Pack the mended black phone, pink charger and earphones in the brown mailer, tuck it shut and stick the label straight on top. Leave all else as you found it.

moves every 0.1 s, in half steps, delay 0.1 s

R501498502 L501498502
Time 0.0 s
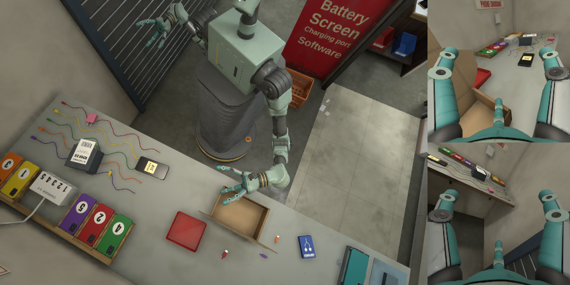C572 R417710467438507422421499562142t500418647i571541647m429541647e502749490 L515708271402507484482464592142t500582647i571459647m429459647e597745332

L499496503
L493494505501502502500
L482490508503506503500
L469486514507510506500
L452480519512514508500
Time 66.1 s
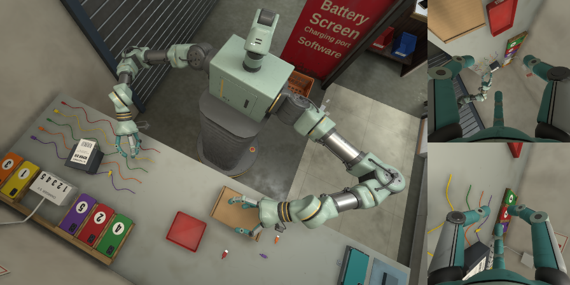C572 R411712312506556417454428448036t500474647i523513647m478513647e408697429 L522684248421561499491487401096t500556647i548472646m452472647e636656271

B508478445
B506483457
B504489471
B502495486
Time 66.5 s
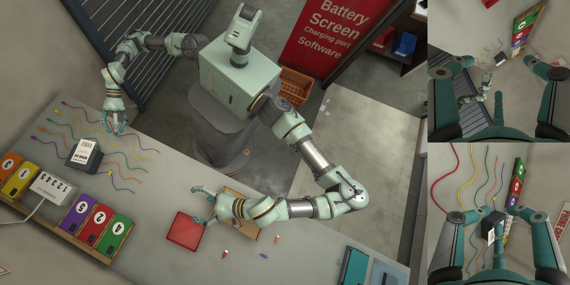C572 R393712335494556417446428456036t500474647i523513647m478513647e408697453 L493684255422561511476486404096t500556647i548472646m452472647e607656259

hold
hold
hold
hold
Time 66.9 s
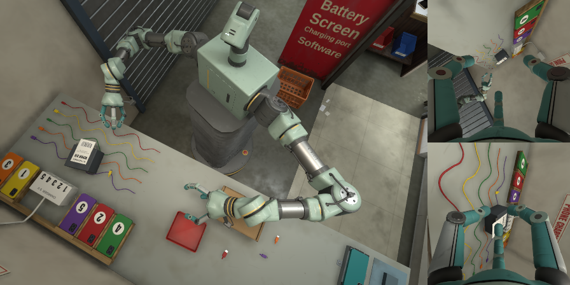C572 R390712341490556418445428458036t500474647i523513647m478513647e409697456 L487684257422561514472486405096t500556647i548472646m452472647e603656258

hold
hold
hold
hold
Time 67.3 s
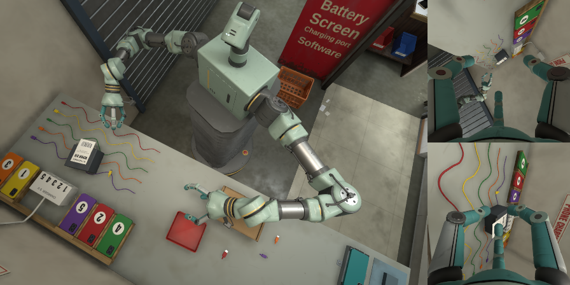C572 R390712341490556418445428458036t500474647i523513647m478513647e409697456 L487684257422561514472486405096t500556647i548472646m452472647e602656258

R493498503497504497500
R481500506492508492500
R461504511487514486500
R442508517480518478500
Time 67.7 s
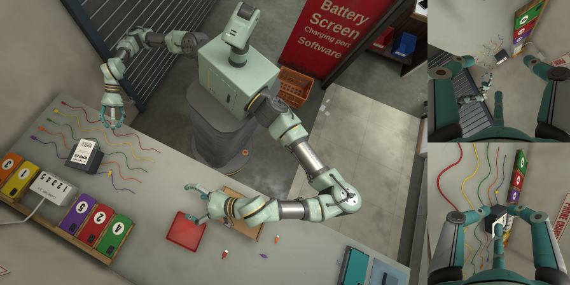C572 R389712341490555417444428459036t500474647i523513647m478513647e409698457 L487684257422561514472486405096t500556647i548472646m452472647e602656258

R418510523472526471500
R402514526464532463500
R393518525461534460500
R393524521461532460500
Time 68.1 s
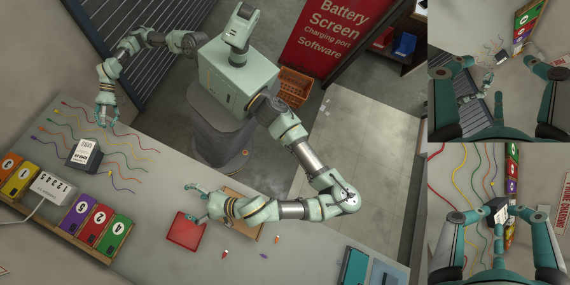C572 R378714343487545412429433476036t500474647i523513647m478513647e411699460 L487684257422561514472486405096t500556647i548472646m452472647e602656258

R405534511465528465500
R419542500470522472500
R443546490479514481500
R462544484486510489500
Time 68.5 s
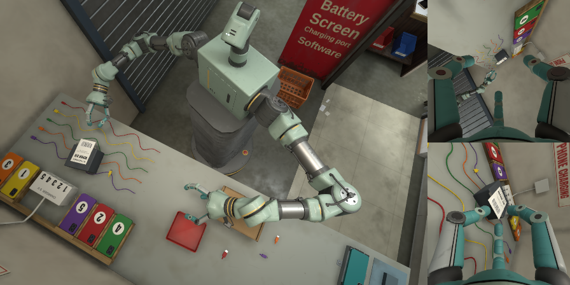C572 R362718345480531407415447500036t500474647i523513647m478513647e414708457 L487684257422561514472486405096t500556647i548472646m452472647e602656258

R481538482
R491528484
R498516490
R500508496
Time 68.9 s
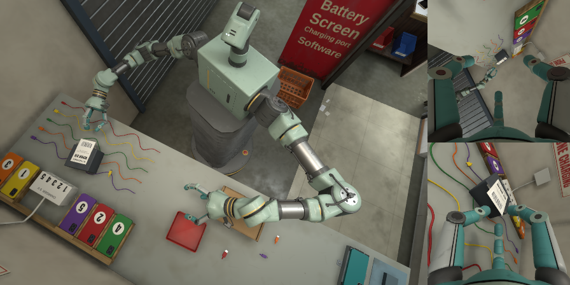C572 R357725343478526406413451507036t500474647i523513647m478513647e416715451 L487684257422561514472486405096t500556647i548472646m452472647e602656258

hold
hold
hold
hold
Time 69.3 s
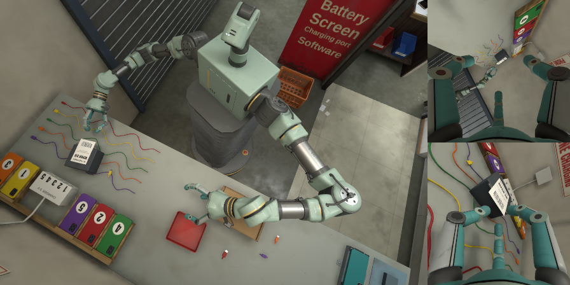C572 R356726342478526406413451507036t500474647i523513647m478513647e416716450 L487684257422561514472486405096t500556647i548472646m452472647e603656258

R499502494t500503499i496498499m503498499
R498506486t500506498i492496497m508496497
R495514474t500502499i497499499m503499499
R493520464t500499501i502501501m498501501
R492522458
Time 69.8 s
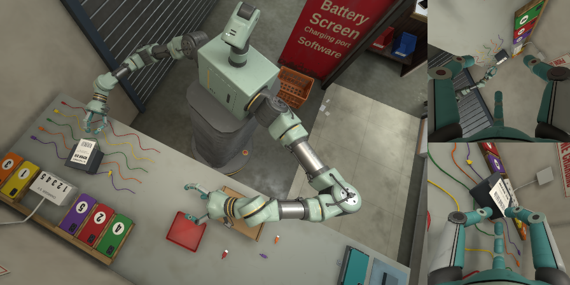C572 R356728339478526406413451507026t500478645i518510645m482510645e416717448 L487684257422561514472486405096t500556647i548472646m452472647e603656258

R491522456t500502501i498499501m501499501
R493516455t500505500i496498500m504498500
R492508458t500505500
R495500463t500503499i496497498m504498499
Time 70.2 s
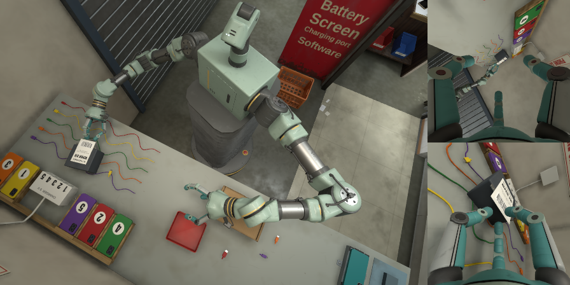C572 R354731332478526406413451507025t500480647i517510647m482510646e415720441 L487684257422561514472486405096t500556647i548472646m452472647e602656258

R494498472t500503500i497498500m502499500
R496494482t500505500i496498500m503498500
Rm503498501
Rt500505500i496498500m504498500
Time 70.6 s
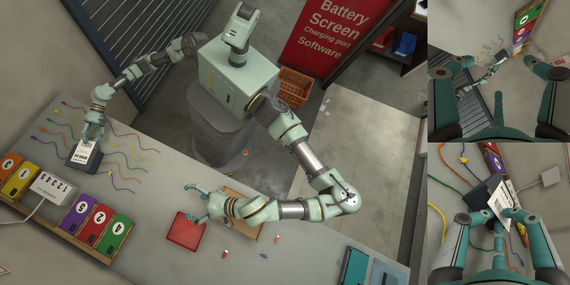C572 R353732327478526406413451507016t500485646i514508646m485508646e414721435 L487684257422561514472486405096t500556647i548472646m452472647e603656258

Rt500505500i496498500m504498500
Rt500505500i496498500m505497500
Rt500505500i496498500
Rt500505500i496497500m504497500
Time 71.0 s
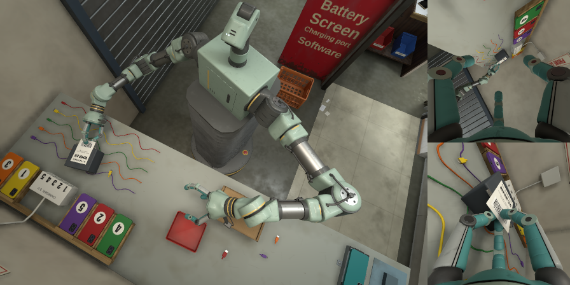C572 R353731327478526406413451507007t500490647i510506647m489506647e413721435 L487684257422561514472486405096t500556647i548472646m452472647e603656258

Rt500505500i500499500m505497500
R501496502i500500499
Rt500505497i494496496m505497497
Rt500508495i488493494m509495493
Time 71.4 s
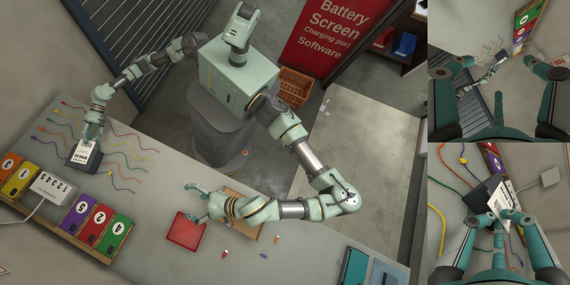C572 R353731327478526406413451507002t500493648i510506647m493504648e414721435 L487684257422561514472486405096t500556647i548472646m452472647e603656258

R500486504t500512493i484490491m513492490
R501474508t500510494i486492492m512493492
R504454514t500509495i488493493m510494493
R505436517t500510494i487492492m511494492 L497498503
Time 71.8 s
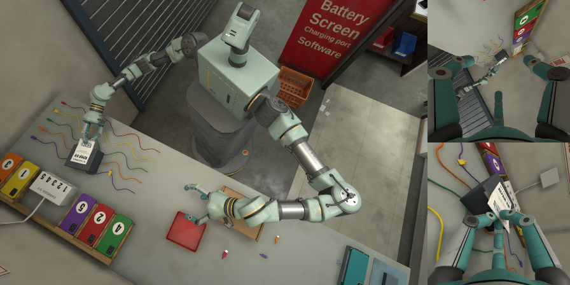C572 R353729327478526406413451507000t500493647i508505647m494503646e413720435 L487684257422561514472486405096t500556647i548472646m452472647e603656258

R513416514499500498500t500508495i489493493m510494493 L486502504
R519406503t500507496i490494494m508495495 L470506502499500498500t500496499i496503500m504503500
R525406487 L447514499t500488499i489506500m510506500
R529414472 L429520498500500496500t500489500i489506500m510506500
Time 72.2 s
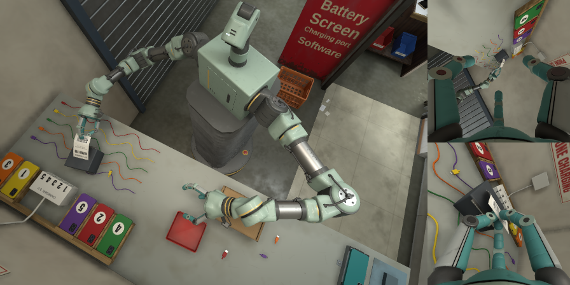C572 R355717329478526406413452507000t500493646i507505646m494503646e410714440 L484685257422561514472486405091t500554647i546473646m454473647e601655257

R531430460 L419524499500500496500t500488500i490506500m510506500
R531448456e487494466 L419524499500498496500t500489500i490506500m510506500
R527464462498502501500 L430520500t500488500i490506500m510506500
R522476471 L448514501t500488500i490506500m510506500
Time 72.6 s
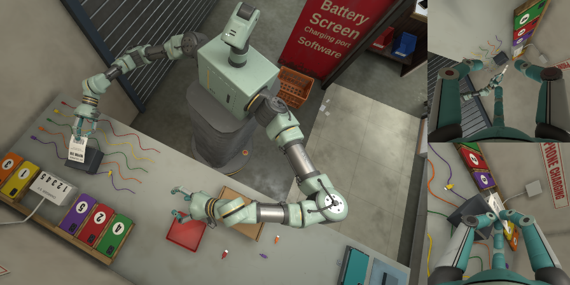C572 R359707323478526406413452507000t500493646i507505646m494503646e407709438 L472689256424563514472487405060t500538646i533481647m467481647e589652253

R514484483 L470508502499500498500t500488500i490506500m510506500
Lt500498500i499501500m502501500
R505494498 Lt500496499i494504498m506504498
Lt500497500i497502500m503502500
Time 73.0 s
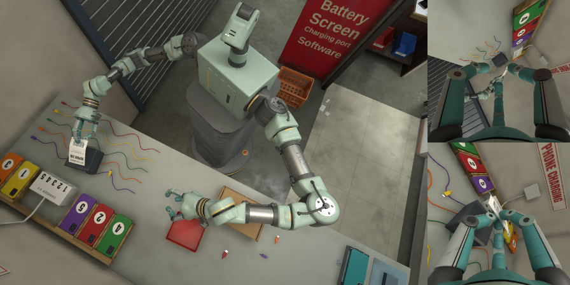C572 R361705320477526406413452508000t500493646i507505646m494503646e406710435 L467690256424564514472488405041t500528647i524486647m475486647e582651251

Lt500496500m504502500
Lt500501500i501499500m499500500
Lt500497499i495503498m505503498
Lt500498500i498501500m502501500
L501496502t500497499i497502499m503502499
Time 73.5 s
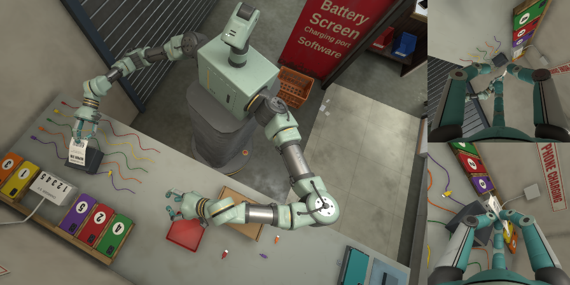C572 R361705320477526406413452508000t500493646i507505646m494503646e406710435 L466690256424564514472487405033t500525646i521488646m479488646e582651251

Lt500495498i494503498m506503498
Lt500500501i500500501m500500501
Lt500498500i497502499m503501499
L503498501t500503502i504498502m497498502
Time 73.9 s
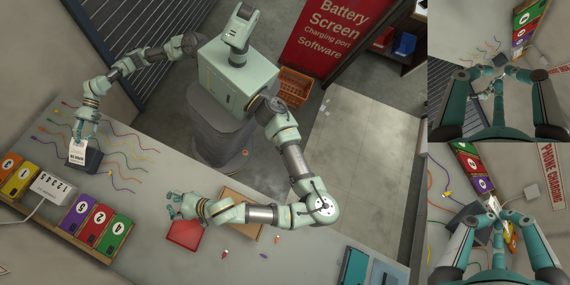C572 R361705320477526406413452508000t500493646i507505646m494503646e406710435 L466690256424564514472487405024t500521646i517490645m483490645e582651251

Lt500502501
L503498501
hold
B499502500
B496506500
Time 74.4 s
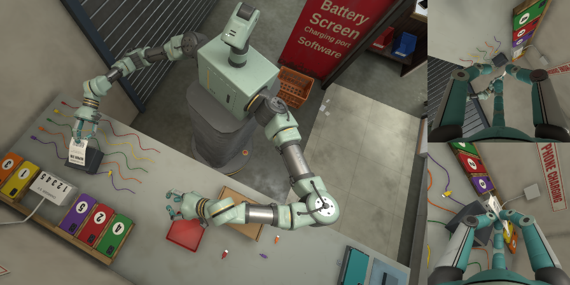C572 R361705320477526406413452508000t500493646i507505646m494503646e406710435 L466690256424564514472487405029t500522647i520489647m481489647e582651251

B491513500
B486520500
B481527500
B477533500
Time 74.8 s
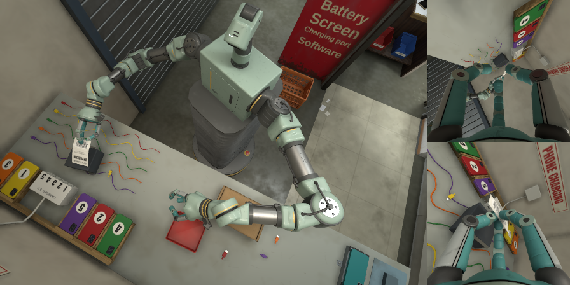C572 R366705319477526406413452508000t500493646i507505646m494503646e412710434 L471691255425564514472487405029t500522647i520489647m481489647e588651250

B473539500
B470545500
B466549500
B463553500
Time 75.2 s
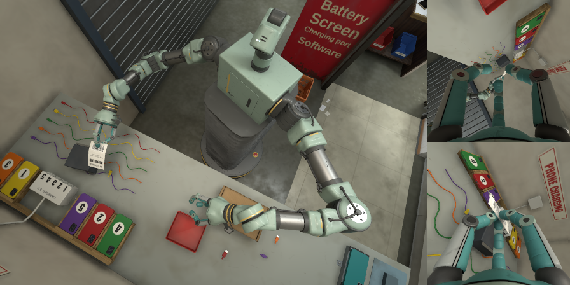C572 R385705315477526406413452508000t500493646i507505646m494503646e431710430 L491690251424564514472487405029t500522647i520489647m481489647e607651246

B461556500
B460558500
B459559500
B458560500
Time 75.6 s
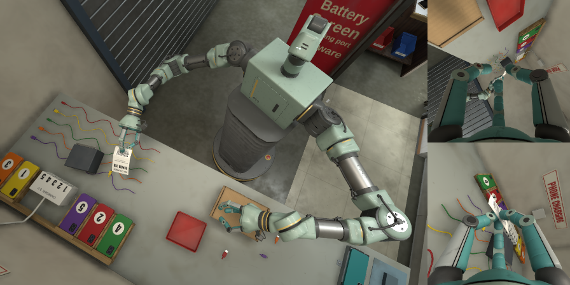C572 R413705309477525406413452508000t500493646i507505646m494503646e458710424 L519690246424564514472487405029t500522647i520489647m481489647e634651240

B458561500
B459560500
B461558500
B462555500
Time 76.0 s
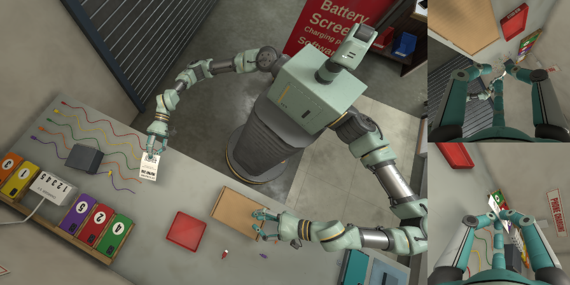C572 R440705304477526406413452508000t500493646i507505646m494503646e489710418 L545690240424564514472487405029t500522647i520489647m481489647e664651234

B464551500
B467547500
B471542500
B475537500
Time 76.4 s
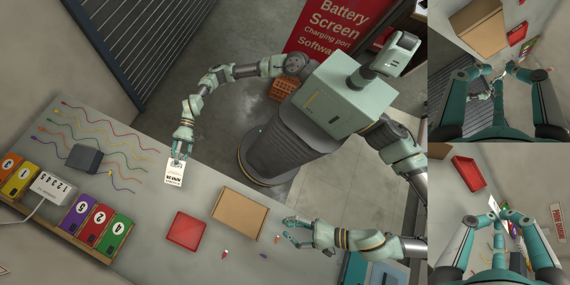C572 R470704297477526406413451508000t500493646i507505646m494503646e515710412 L575690234424564514472488405029t500522647i520489647m481489647e690651228

B479531500
B483525500
B488518500
B492511500
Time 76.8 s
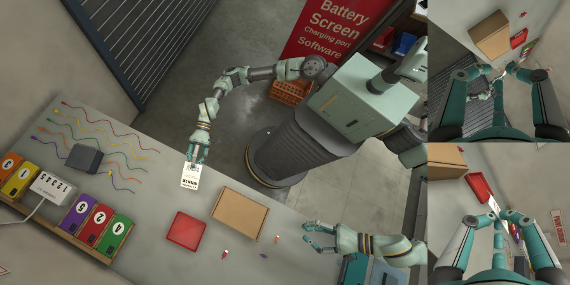C572 R486704294477526406413451508000t500493646i507505646m494503646e531710409 L591690230424564514472488405029t500522647i520489647m481489647e706651225

hold
hold
hold
hold
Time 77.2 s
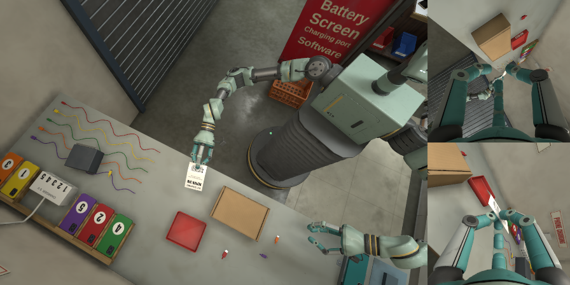C572 R489704293477526406413451508000t500493646i507505646m494503646e534710408 L595690230424564514472488405029t500522647i520489647m481489647e709651224

hold
R509494500 L505498502
R515496494 L494500501
R526500484500502500500 L477506502
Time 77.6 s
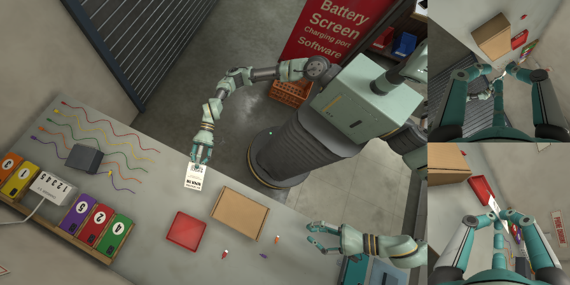C572 R489705293477526406413452508000t500493646i507505646m494503646e534710409 L594690230424564514472487405029t500522647i520489647m481489647e710651224

R547504468500506500500 L452512501499500498500
R571504453500508500500 L431518502500500496500
R598504435500512500500 L405526502499500494500
R620504421500514500500 L384532500499498494500
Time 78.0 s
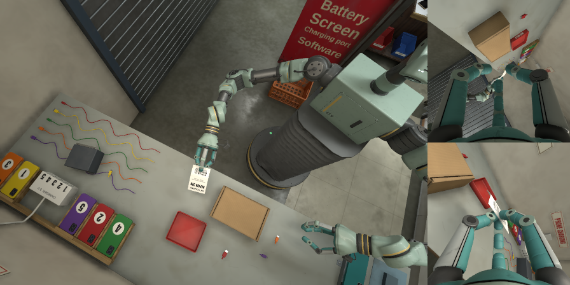C572 R495706289475526407413452510000t500493646i507505646m494503646e535713406 L588692230425564514472488405029t500522647i520489647m481489647e703650223

R637506409500516500500 L367538500499498494500
R644504404500518500500 L357540502499498494500
R645504403498518501500 L353542503499498494500
R643508407497518499500 L356544504499498494500
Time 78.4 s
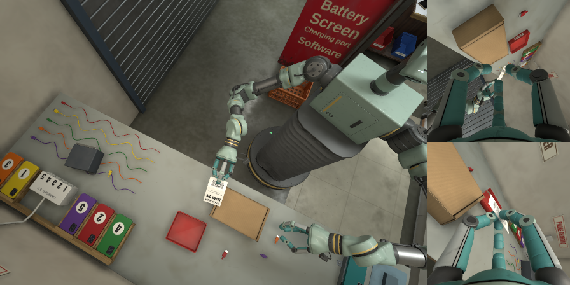C572 R511707278469526409414451515000t500493646i507505646m494503646e543726390 L572697230427567514472489405029t500523647i520489647m481489647e682650222

R630512417497516499500 L364546507
R611518429498514501500 L374548512500498496500
R586524447500512500500 L394544516
R562526462 L414540518
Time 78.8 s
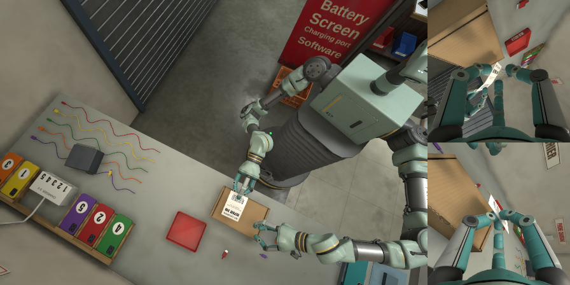C572 R534709261460526412416452524000t500493646i507505646m494503646e559737369 L547706230430570514472490405029t500523647i520489647m481489647e658655226

R537526479 L440532518
R520520491 L461524515
R510512498 L479514511
hold
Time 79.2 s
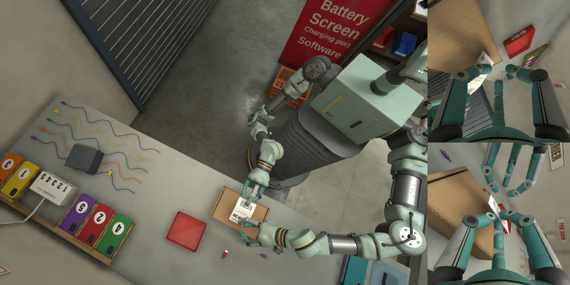C572 R542714256457526414417452527000t500493646i507505646m494503646e568741363 L535712232430570513472491404029t500523647i520489647m481489647e646660231

hold
hold
R501498502
hold
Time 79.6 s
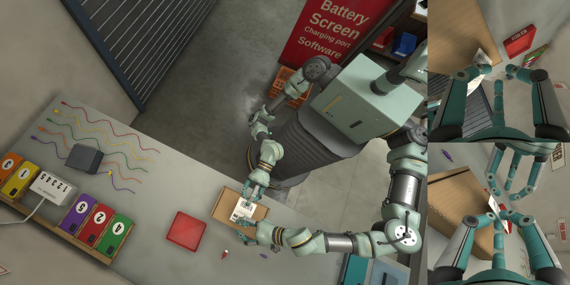C572 R542715256457526413417452527000t500493646i507505646m494503646e568742363 L534713233430570513472490404029t500523647i520489647m481489647e645661231

L502496504
hold
R499496503
hold
R499496503 L502496504
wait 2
R501510502500502500500t500506497i492495495m507497496 L493500510
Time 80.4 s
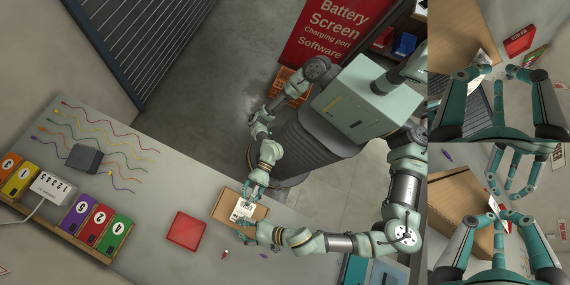C572 R542715256457526413417452527000t500493646i507505646m494503646e568742363 L534713233430570513472490404029t500523647i520489647m481489647e645660232

R501524502t500505498i494496497m505497497 L484506514
R503536501t500504498i495496497m504498498 L478510519
R503538501t500503499i496497498m503499499e507510516 L476512519
R503534501t500501499i499499499m501499499e506508515 L483514516
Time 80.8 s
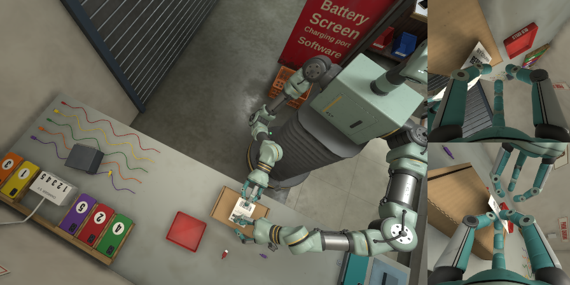C572 R542719256456526414417452528000t500493646i508505647m493503646e569743364 L531714235430570513472490404029t500523647i520489647m481489647e643661233

R503528503t500499500i501500500m499500500e504506514 L491516510
R503518503t500498500i502501500m498501500e503504507 L498520505
Rt500497500i503502500m497502500e500502504 L502520504
R501502502500502500500t500495500i503502500m496503500 L503524501
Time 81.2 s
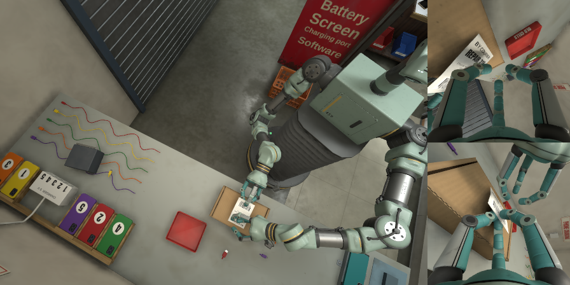C572 R542723256456526414417452528002t500492646i509505647m493503646e570744367 L529717236430570513472490404029t500523647i520489647m481489647e640663234

Rt500493500m495503501 L503526501
Rt500492501i502501500m495504502 L503530503
Rt500492502m494505503 L502532504
Rt500492502m494507503 L502528504
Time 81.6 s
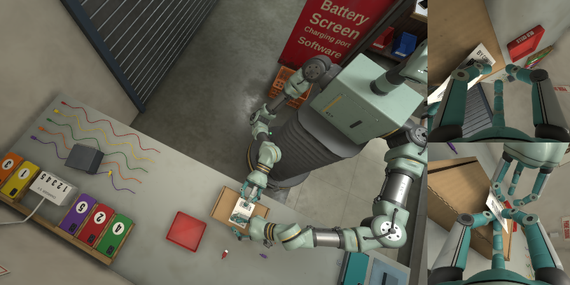C572 R542724256456526414417452528006t500489645i512507647m492502644e571745367 L529721236430570513472490404029t500523647i520489647m481489647e640666234

Rt500492502m493508503 L502522504
Rt500492503m492509504 L503514503
R503496501m492510504
Rm492511504
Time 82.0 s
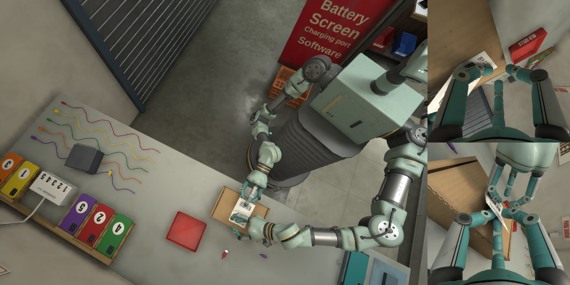C572 R542724256455526414417452528010t500486645i513507647m490503645e571745367 L529724236430570513472490404027t500523647i517489646m481489647e640668234

Rt500494503m495507502 Li505499502
Rm502498499 Li506499502
Rt500501499i497498498m506494497 Li507498502
Rt500504498i496497498m507493496 Li508498502
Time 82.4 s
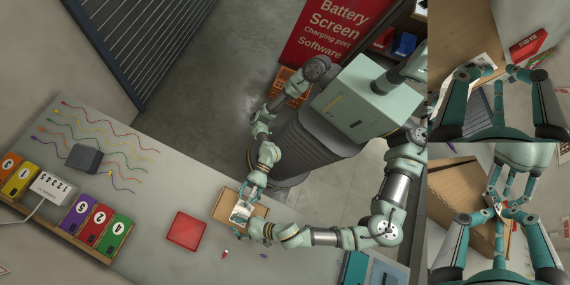C572 R542723257455526414417452529018t500483647i512507647m485511648e571745367 L529725236430571513472490404026t500523647i516490646m481489647e639668234

hold
Ri497499499m503498499 Li509498503
R502498504 Li510498503
R503498507i499500500
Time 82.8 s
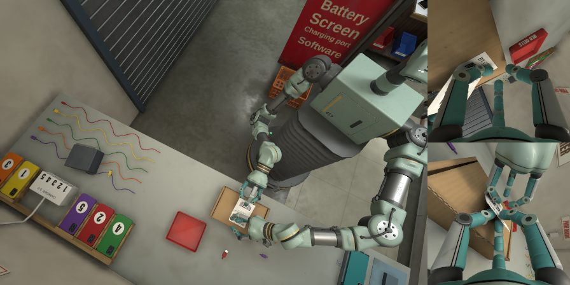C572 R542723256456526414417452528009t500486646i508505645m488507646e571745367 L529725236430570513472490404027t500523647i516489646m481489647e639668234

R506498515 Li511498502
R509496520
R510496522t500502500i501500500 L502508504i511498502
R508494518t500501500 Li512498503
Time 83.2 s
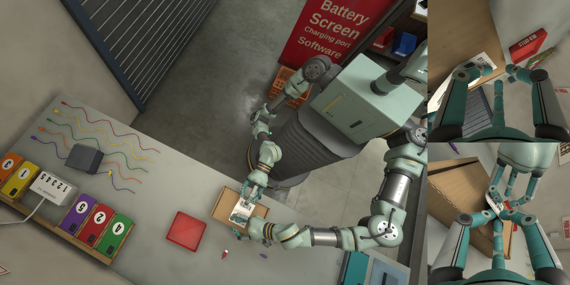C572 R543724257456526414417452528009t500487645i508505645m487506647e572745368 L529725236430570513472491404028t500523647i517488646m481489647e639668234

Ri501501500m504500498 Li512500503
Ri502501501m503500499 Li513501503
Rt500499501
Rm501501500
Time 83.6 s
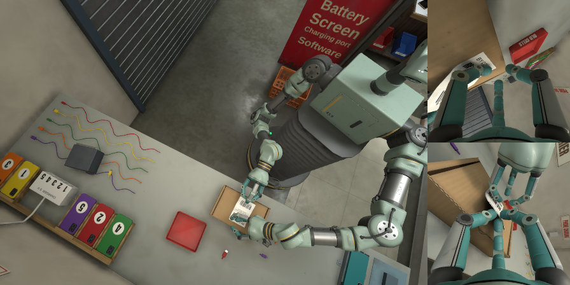C572 R544723259456526414417452528009t500487645i510506645m489506646e572746369 L529725236430570513472491404028t500523647i518487646m481489647e639668234

Rt500498501i503501501m498502501 Li513501503
R500500500
Li514501503
R500500500
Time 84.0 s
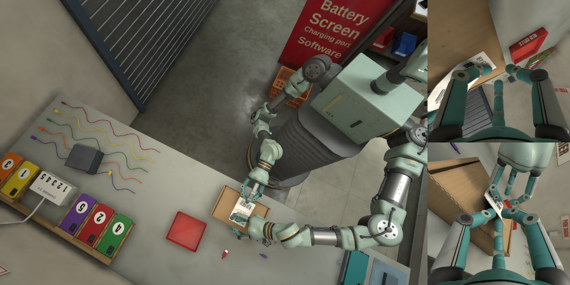C572 R544723260456526414417452528013t500485647i512507646m488507647e572746369 L529725236430570513472491404028t500523647i518488646m481489647e639668235

hold
R501500497
Li515501503
hold
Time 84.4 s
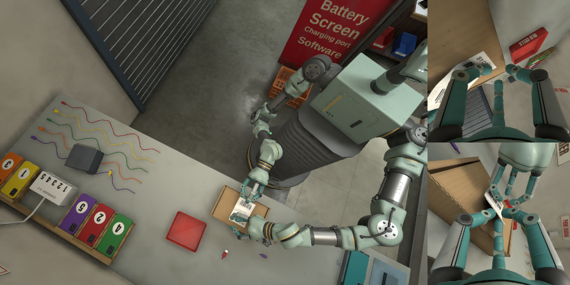C572 R544724259456526414417452528013t500485647i513507646m487507647e572746369 L529725236430570513472491404028t500523647i518488646m481489647e639668235

hold
Li515502503
hold
R506496513t500496500i504503500m496502500 L503504501i516502503
R517494534e501508528 L503492503
